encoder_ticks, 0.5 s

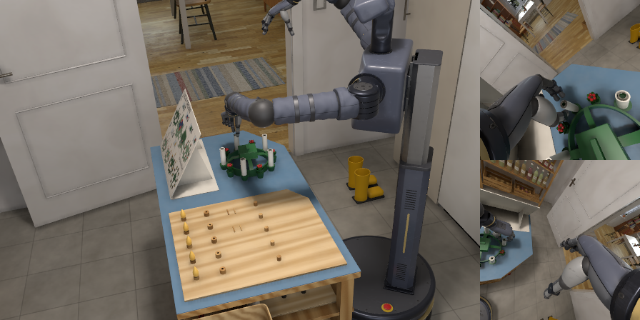R joints 125 45 -81 107 -89 98 -118, 482 -167 480, 0 0 -100, 100 0 0, 96, tips 15 -12 123, 21 106 124, 4 106 125, -13 107 122, -28 104 102. L joints 90 29 -106 81 97 -37 -8, 612 48 115, 0 0 -100, -54 84 0, 28, tips 15 -26 124, 24 -69 125, 6 -69 125, -10 -41 66, -21 -39 59. Torso joints 741. Base. Camera -154 1746 1161, 35 -77 -54, -93 -36 -8
3465,2558,1129,3265,1030,3159,706,96,15,-12,123,21,106,124,4,106,125,-13,107,122,-28,104,102,3069,2376,842,2973,3153,1626,1958,28,15,-26,124,24,-69,125,6,-69,125,-10,-41,66,-21,-39,59,741,0,0,2048

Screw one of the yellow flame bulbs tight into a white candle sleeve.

3462,2560,1128,3268,1028,3157,707,96,15,-12,123,21,106,124,4,106,125,-13,107,122,-28,104,102,3202,2611,769,3316,2826,1553,2512,27,15,-26,124,24,-68,125,6,-68,125,-10,-41,66,-21,-39,59,744,0,0,2048
